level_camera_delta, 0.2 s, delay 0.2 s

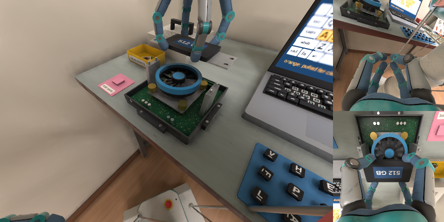R 43 90 240, -1 100 1, -9 -1 100, 77, tips 0 -45 123, 45 0 123, 0 45 123, -45 0 123. L -126 196 -26, 81 26 52, 41 -89 -19, 13, tips 0 14 123, 13 0 124, 0 -13 124, -13 0 123. Base. Head -21 50. Camera 1069, 0 77 64, 100 0 0

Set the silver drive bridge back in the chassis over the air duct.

R485520485500499501486t500514498i475499495m502476495r522499496 L500500500500500500499t500500500i500500500m500500500r500500500 B500500500
